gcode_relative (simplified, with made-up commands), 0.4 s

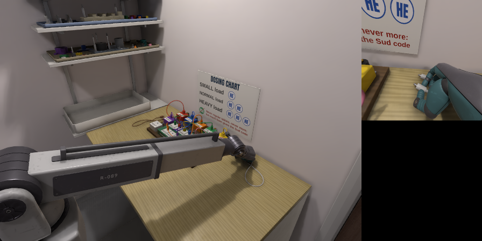R 892 -134 -5, 22 39 -90, 87 -50 0, 0, tips 18 36 103, 20 58 101, 7 34 82, -8 30 75, -17 31 66. Base. Camera 99 -517 693, 60 63 -49, 72 -70 -3

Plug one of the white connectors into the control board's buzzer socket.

G91 G1 X0.1 Y-0.4 Z4.1
M100 (thumb) 0.2 5.1 -3.4
M100 (index) 0.7 -3.7 -2.6
M100 (middle) 0.1 -1.3 -4.7
M100 (ring) 0.2 -1.1 -4.1
M100 (little) -0.4 -1.5 -5.4
